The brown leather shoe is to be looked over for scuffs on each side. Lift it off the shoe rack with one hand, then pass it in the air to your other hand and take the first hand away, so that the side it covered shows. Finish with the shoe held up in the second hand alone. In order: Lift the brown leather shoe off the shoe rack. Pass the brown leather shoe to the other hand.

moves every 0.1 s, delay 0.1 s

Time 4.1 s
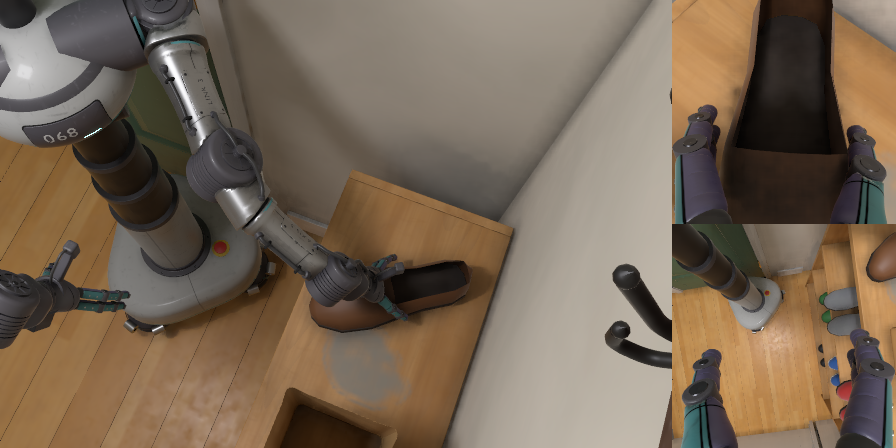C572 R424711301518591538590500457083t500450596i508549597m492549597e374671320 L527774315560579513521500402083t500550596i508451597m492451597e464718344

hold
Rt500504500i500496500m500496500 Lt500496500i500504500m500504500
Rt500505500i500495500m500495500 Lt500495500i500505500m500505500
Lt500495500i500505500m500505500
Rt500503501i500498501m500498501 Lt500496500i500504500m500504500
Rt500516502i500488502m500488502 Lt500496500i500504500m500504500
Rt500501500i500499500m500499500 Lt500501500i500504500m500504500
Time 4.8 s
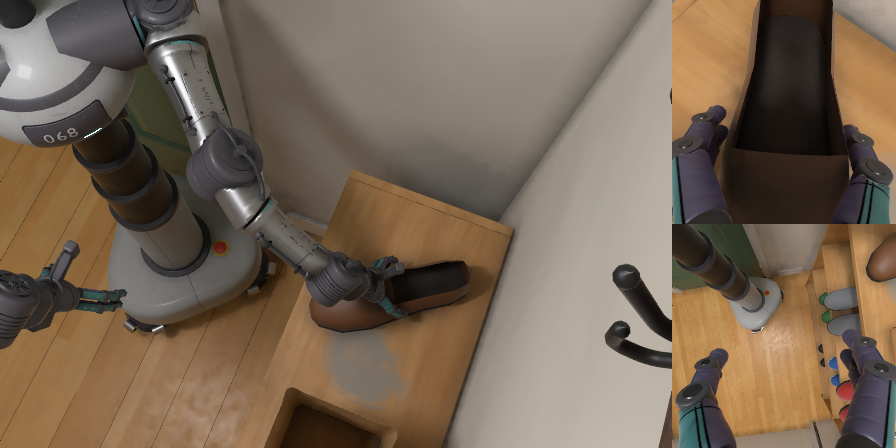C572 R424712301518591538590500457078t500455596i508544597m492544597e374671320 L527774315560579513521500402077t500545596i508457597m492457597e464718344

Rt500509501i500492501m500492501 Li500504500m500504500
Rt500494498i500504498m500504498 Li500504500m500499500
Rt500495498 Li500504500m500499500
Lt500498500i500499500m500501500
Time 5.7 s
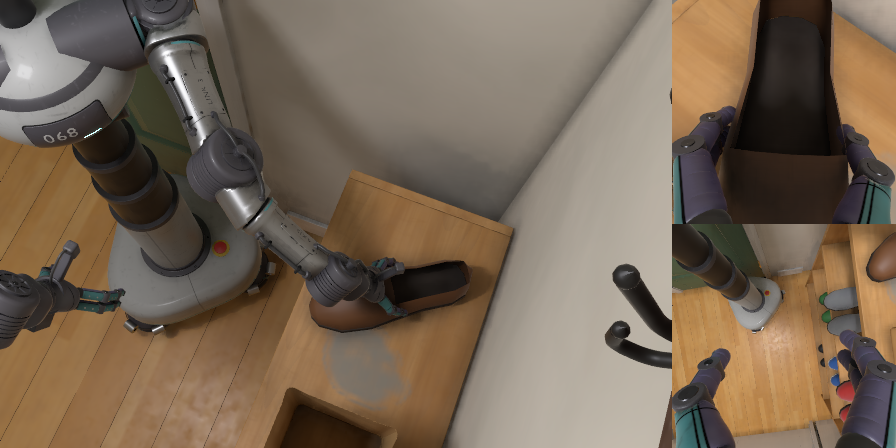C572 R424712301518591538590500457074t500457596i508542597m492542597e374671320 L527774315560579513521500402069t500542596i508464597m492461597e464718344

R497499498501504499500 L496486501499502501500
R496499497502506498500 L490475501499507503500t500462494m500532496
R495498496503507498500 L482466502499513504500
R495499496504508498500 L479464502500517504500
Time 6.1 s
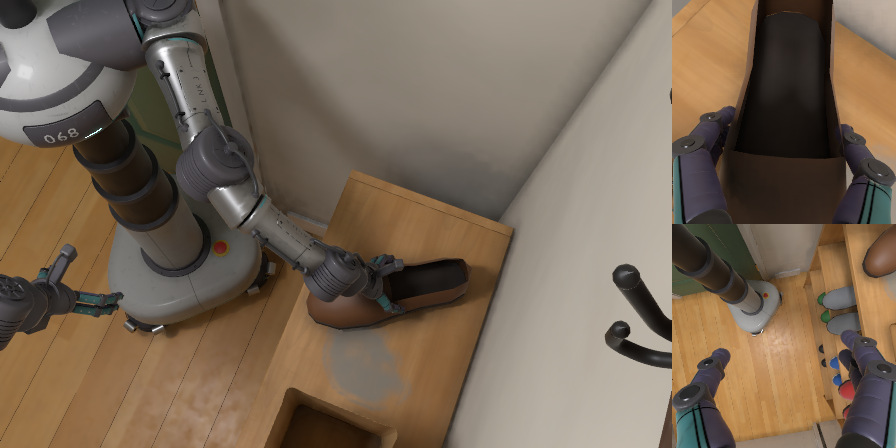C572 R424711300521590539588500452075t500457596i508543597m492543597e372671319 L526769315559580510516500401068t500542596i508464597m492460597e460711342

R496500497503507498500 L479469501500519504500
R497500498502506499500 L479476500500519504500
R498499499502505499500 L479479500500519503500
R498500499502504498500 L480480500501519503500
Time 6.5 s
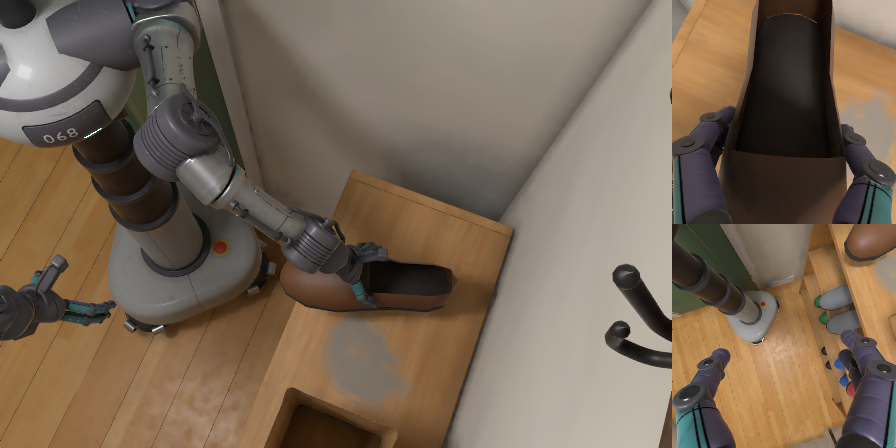C572 R422711298527587540582500443075t500457596i508543597m492543597e369671318 L517756315554584494489500401068t500542596i508464597m492460597e453692343

R498500498502504498500 L481482500501519503500
R498500498501504499500 L481483500501519503500
R498500499501504499500 L481484500501519502500
R498500499501504499500 L480485500501519502500
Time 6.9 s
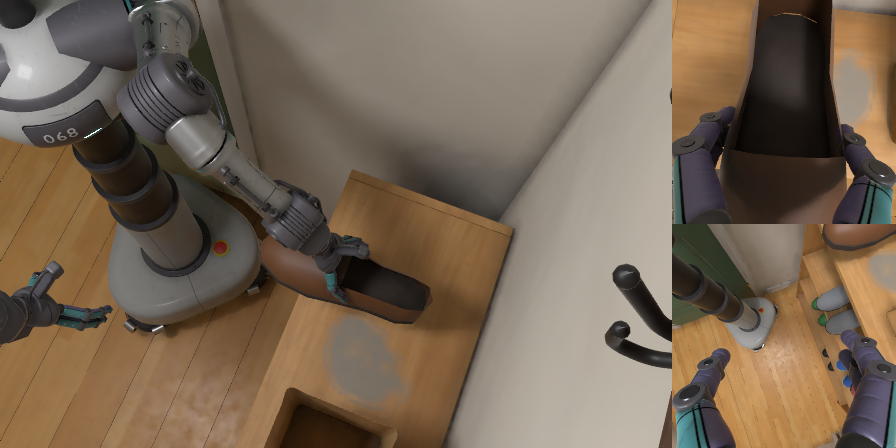C572 R422711297532586541579500439075t500457596i508543597m492543597e367671318 L509750315548586482465500406068t500542596i508464597m492460597e452678350

R498501499501504499500 L480486499501519502500
R499501499501503499500 L481487499501519502500
R499500499501503499500 L482488499501519501500
R499500500502503499500 L481488500501519501500
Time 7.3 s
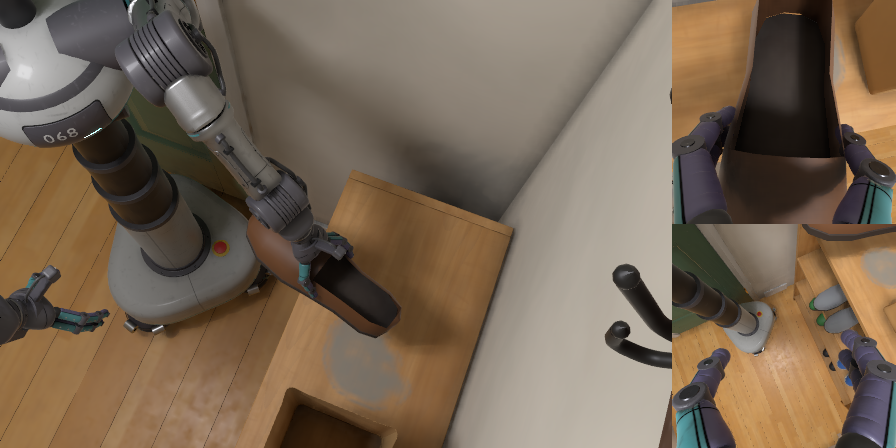C572 R421712297535584540575500434075t500457596i508543597m492543597e366671318 L500743314538587469437500422068t500542596i508464597m492460597e454669357

R499501500502504498500 L481488500501519501500
R499501499501504498500 L481489499501519501500
R499501499501503499500 L481490499501519501500
R500501500501503499500 L480491499501520501500
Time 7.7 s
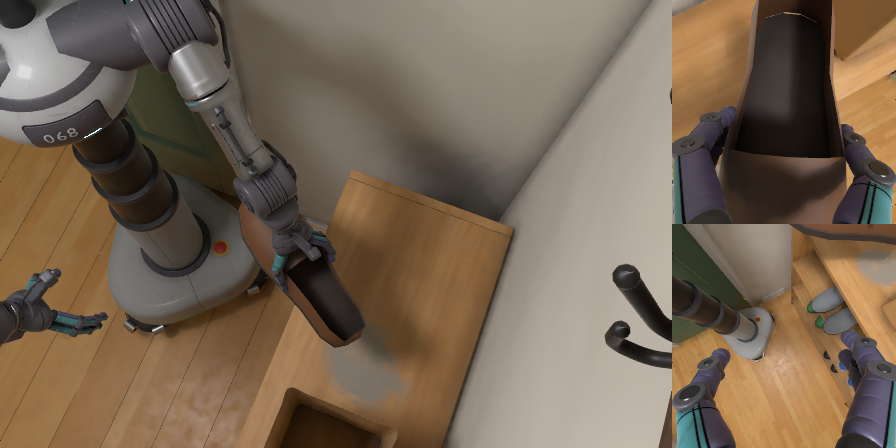C572 R421712296539583540571500430075t500457596i508543597m492543597e364671317 L491739313527588461418500443068t500542596i508464597m492460597e456664364

R500501500501503499500 L480491499501519501500
R499501499501503499500 L481491499500519500500
R499501499501503499500 L481492499500519500500
R500502500501503499500 L481493499500519500500
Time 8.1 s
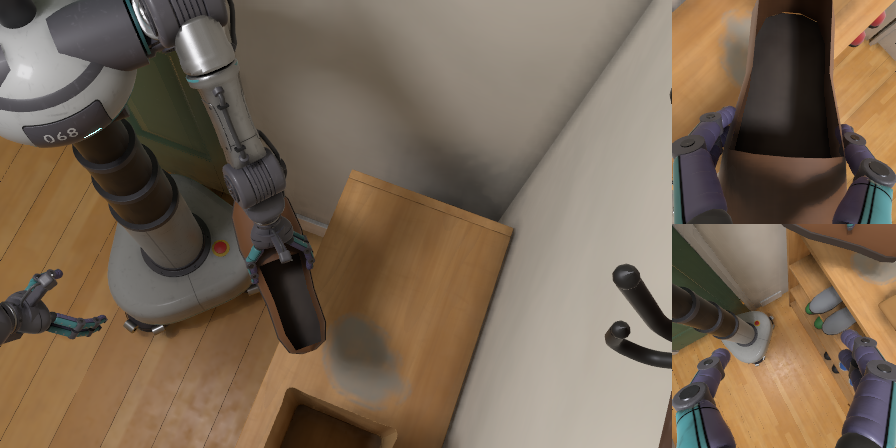C572 R421713296542581540568500427075t500457596i508543597m492543597e363671317 L483735312514589456405500469068t500542596i508464597m492460597e459661370

R500502500501503499500 L481493499500519500500
R499501500501503499500 L481493499500519501500
R499501500500503499500 L481494499500519501500
R500502500501503499500 L481495499500519500500
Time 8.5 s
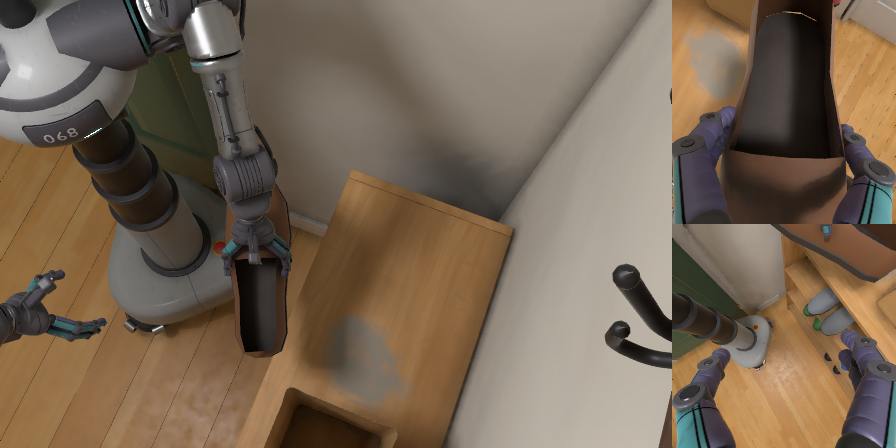C572 R421713296545580539565500424075t500457596i508543597m492543597e362671317 L475733312503589454400500494068t500542596i508464597m492460597e463660374

R500502499501503498500 L481495499500519500500
R500502499501503498500 L480495498500520500500
R500502500501503499500 L480496498499520500500
R500502500501503499500 L481496499499519501500
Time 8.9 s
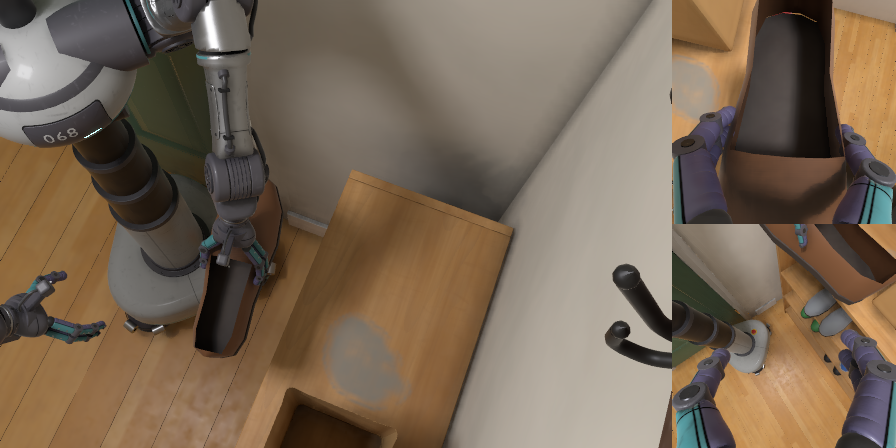C572 R421714295549579538561500421075t500457596i508543597m492543597e360671317 L466731311488589455404500527068t500542596i508464597m492460597e467661375

R500502500501503499500 L481497499499519501500e513508499
R501502500501503499500 L481497498499519501500
R501502501500503499500 L481497498499519501500
R500503501500503499500 L481498498499519501500
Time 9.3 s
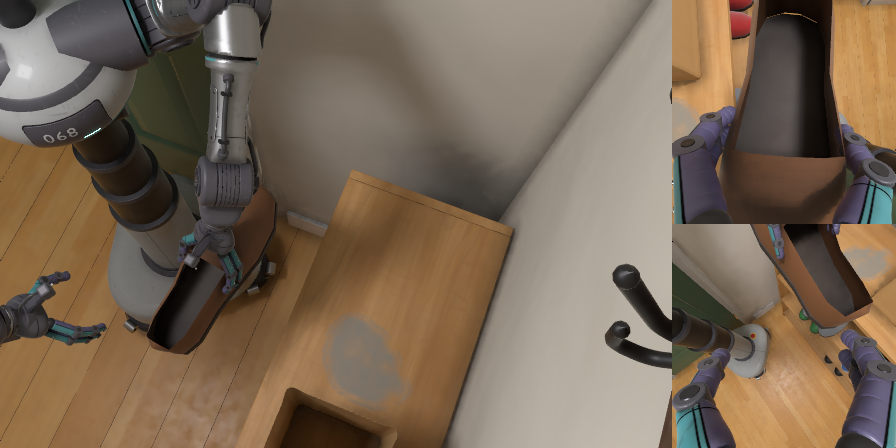C572 R421715295551578537558500419075t500457596i508543597m492543597e359671317 L458730310476588458413500550068t500542596i508464597m492460597e472664375

R500503500501504498500 L481499498499519501500
R501503500501504498500 L481499498498519501500
R501503500501503499500 L481499497498519502500
R501502500501502499500 L484499498499516502500
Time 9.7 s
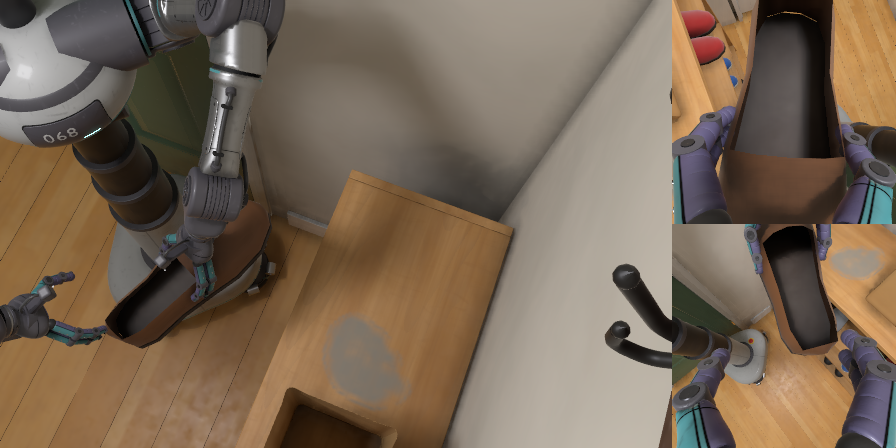C572 R422717295555576535553500415075t500457596i508543597m492543597e358671317 L449730309462586467434500575068t500542596i508464597m492460597e474668372

R500501501500502499500 L489499499500512501500
R500501501 L493499500500507500500
L497499500
hold
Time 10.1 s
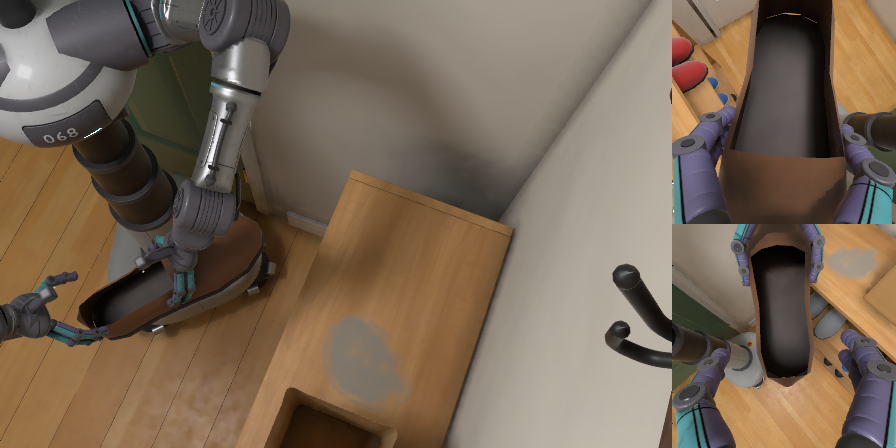C572 R422718295557575533551500414075t500457596i508543597m492543597e357671317 L444730308455585473449500586068t500542596i508464597m492460597e475671369

hold
R501501501501500500500
R508512506
R516523510501500500500
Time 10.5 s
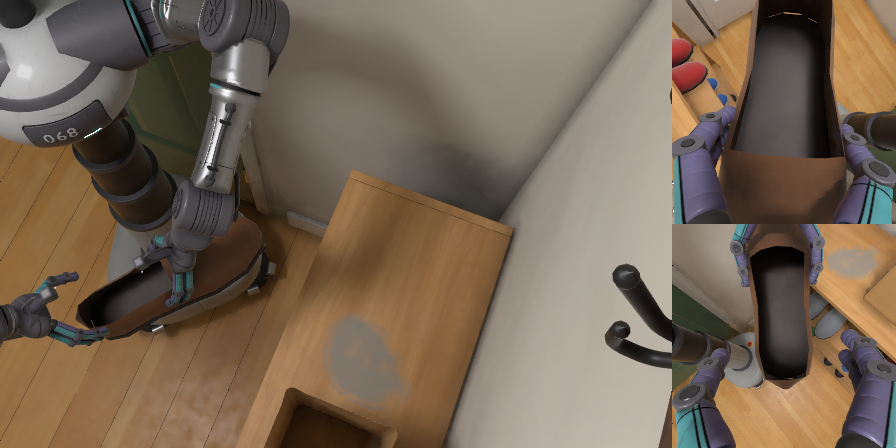C572 R422718295557575534551500414075t500457596i508543597m492543597e357671316 L443730308455585474449500586068t500542596i508464597m492460597e475671369

R518526512
R517524511
R513519509
R510514506
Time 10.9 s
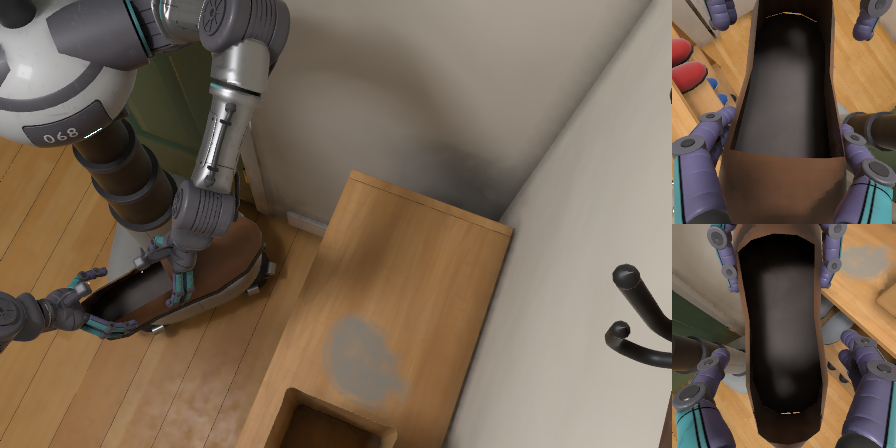C572 R429728300557575535551501414075t500457596i508543597m492543597e363674314 L444730308455585474449500586068t500542596i508464597m492460597e475671369

R507510504
R505507503
hold
hold
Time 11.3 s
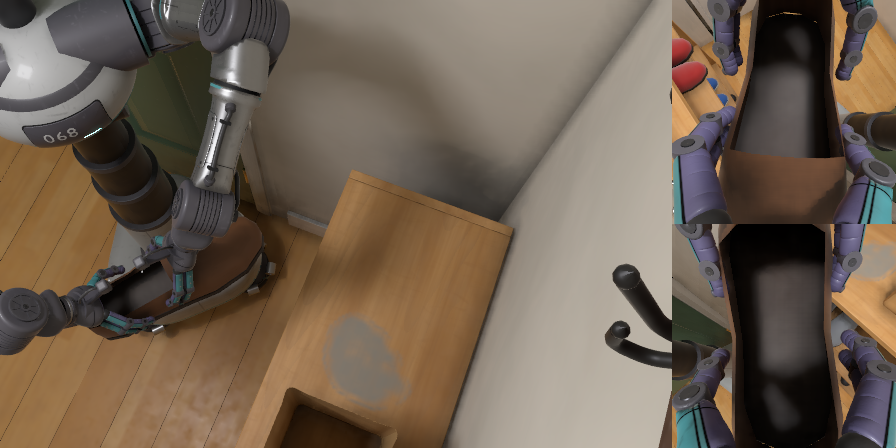C572 R433733301557575535551501414075t500457596i508543597m492543597e366677313 L443730308455585474449500586068t500542596i508464597m492460597e475671369

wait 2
Rt500502500i500498500m500498500
Rt500505500i500495500m500495500
R500500501t500505500i500495500m500495500
Ri500495500m500495500
Rt500502500i500495500m500495500
Rt500497500i500495500m500494500
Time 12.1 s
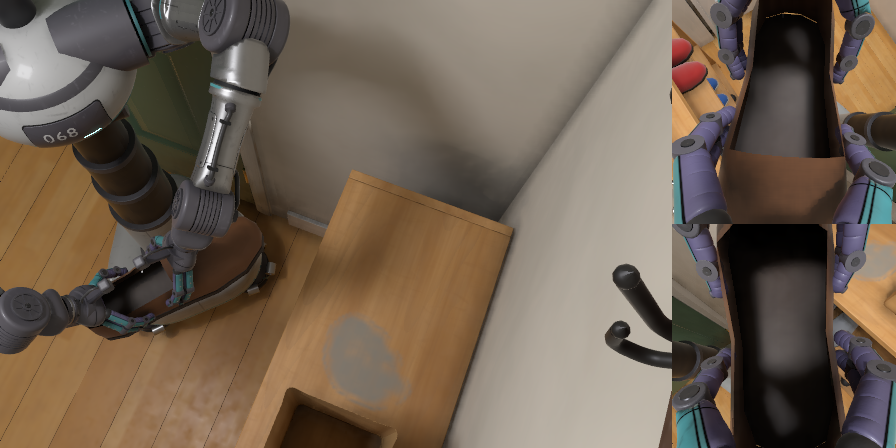C572 R433733302557575534551501414065t500461596i508537597m492537597e366677313 L444730308455585473449500586068t500541596i508464597m492460597e475671369

Ri500494500m500494500
Ri500494500m500499500
Rt500507501m500495501
Rt500522499i500485499m500485499
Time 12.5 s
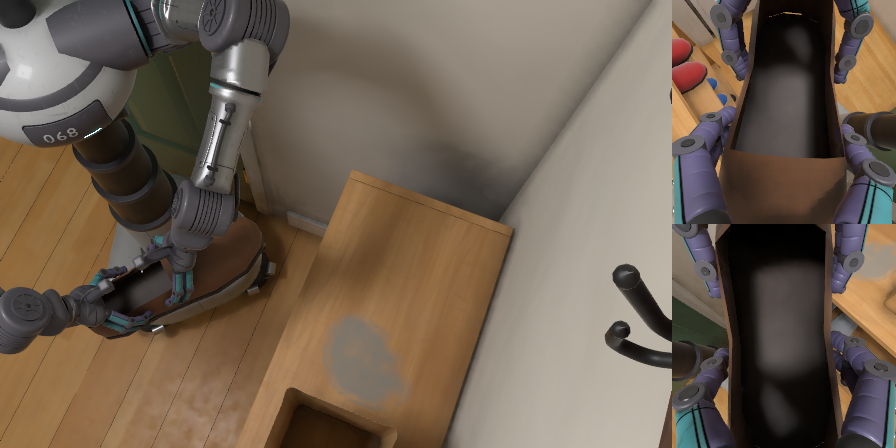C572 R433733302557575534551501414064t500458596i508533596m492534596e366677313 L443730308455585474449500586068t500542596i508464597m492460597e475671369

Rt500535494i500475496m500475496
Rt500537491i500471494m500471494
Rt500537490i500469493m500469493
hold
Rt500536491
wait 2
Lt500480501i500515500m500517501
Lt500501500i500500501m500500501
Li500499500m500499500
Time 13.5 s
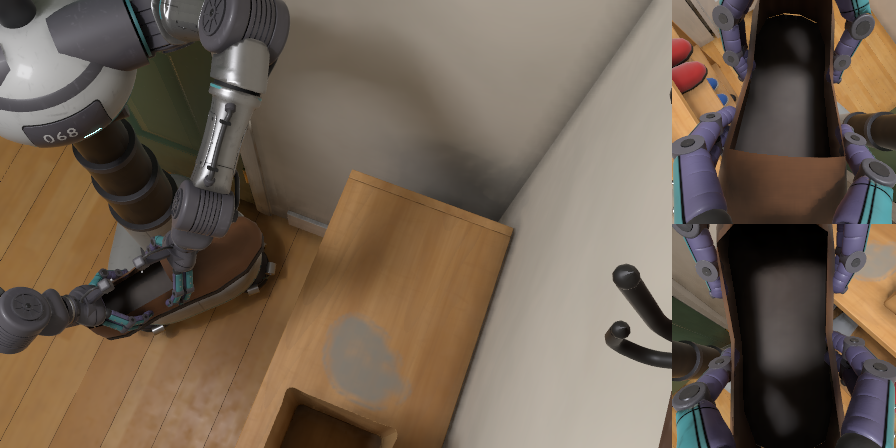C572 R433733302557575534551501414058t500463596i508533596m492533597e366677313 L443730308455585474449500586068t500542596i508464597m492460597e475671369

hold
L500500501t500501500i500499500m500499500
hold
R500498500501500499500 Lt500505500i500495500m500496500
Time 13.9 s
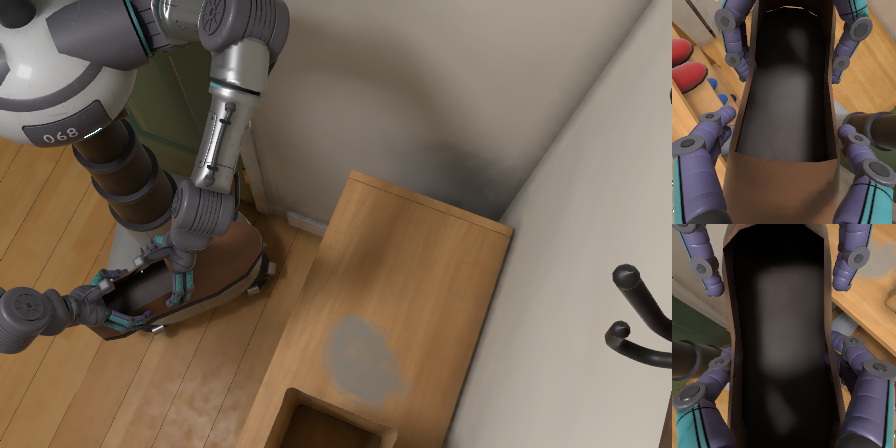C572 R433734302557575534551501414058t500463596i508533597m492533596e366677313 L444730308455585473449500586072t500544596i508462597m492458597e475671369

Lt500506500i500491500m500494500
Lt500506500i500490500m500494500
Lt500503500
Li500498499
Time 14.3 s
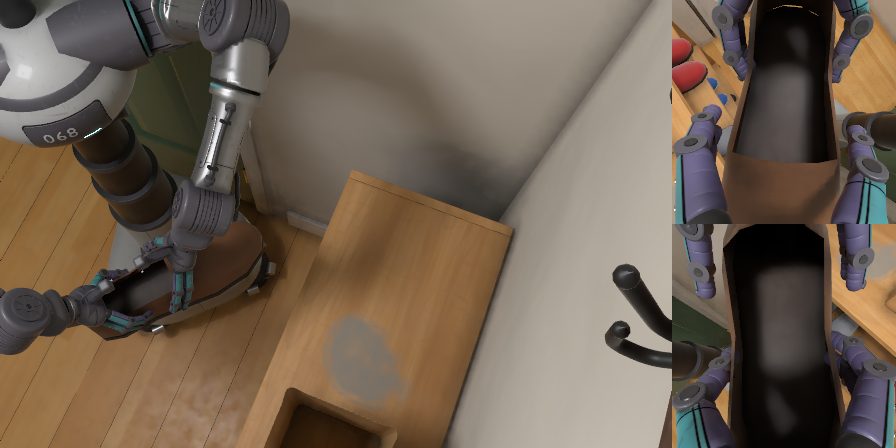C572 R433733302557574535551501414058t500463596i508533597m492533596e366677313 L444730308455585474449500586083t500551596i508452597m492451597e475671369

Lt500499500
L502495502
L507486504i500499500
L515476508
L522468512
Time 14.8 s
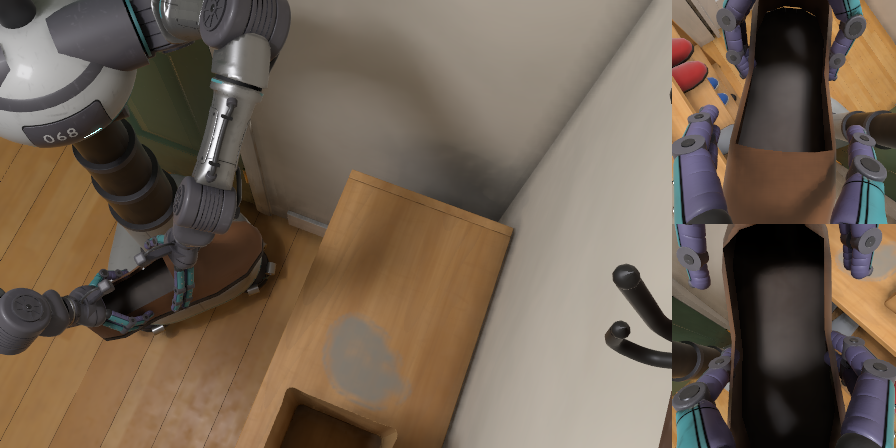C572 R433733302557574535551501414058t500463596i508533597m492533596e366677313 L445727309455585474449500586083t500550596i508451597m492451597e476670370

L527464513500499499500
L529464514501498498500
L531467514502497498500
L533469515502497498500
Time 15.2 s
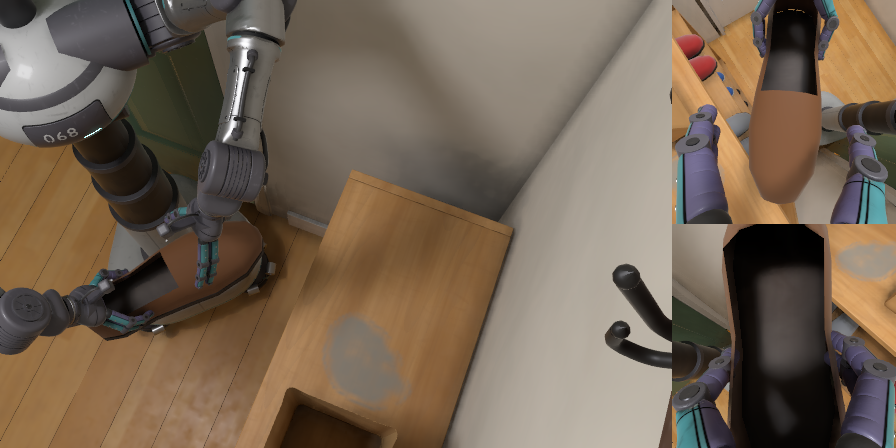C572 R433733302557574535551501414058t500463596i508533597m492533596e366677313 L454715313456586473448500585083t500550596i508451597m492451597e478666380

L535471515502496497500
L537473515502496496500
L538476515502496496500e505502509
L539478515503495496500e505503505
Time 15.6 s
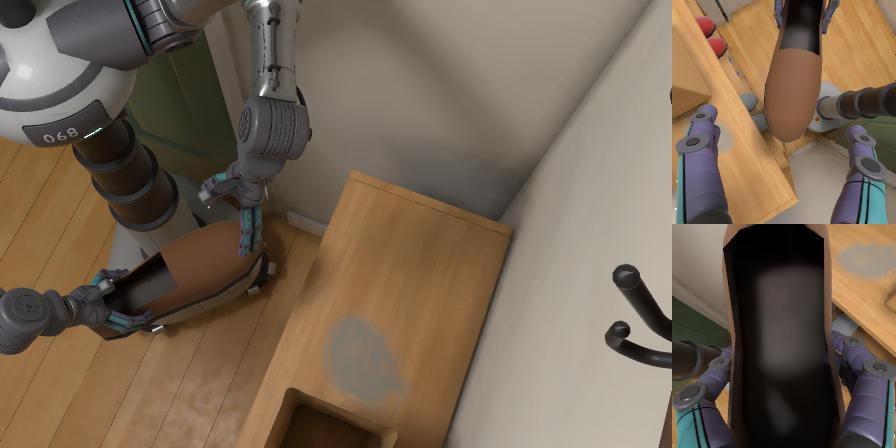C572 R433733302557574535551501414058t500463596i508533597m492533596e366677313 L471700321462589474443500582083t500550596i508451597m492451597e480665387

L535481513503495497500
L526487510502496497500
L516493506
hold
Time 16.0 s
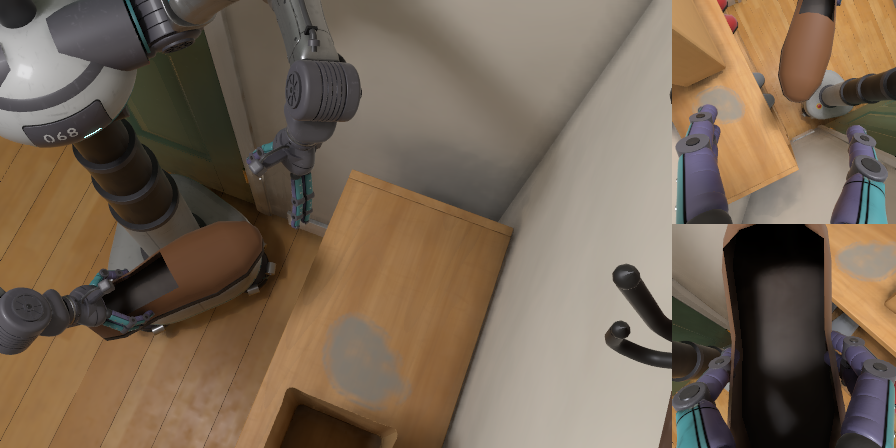C572 R433733302557575535551501414058t500463596i508533597m492533596e366677313 L485693326468591474437500578083t500550596i508451597m492451597e481666388

L501499501
hold
hold
hold
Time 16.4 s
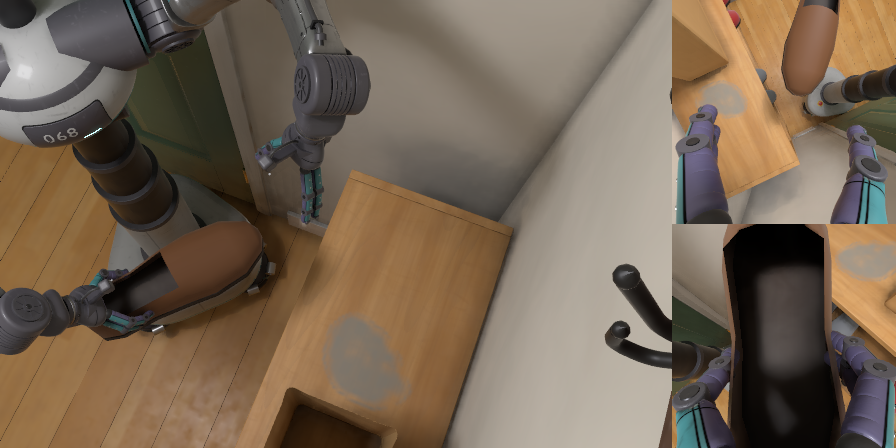C572 R433733302557575535551501414058t500463596i508533597m492533596e366677313 L487692327468591474437500578083t500550596i508451597m492451597e481666388

hold
hold
hold
hold
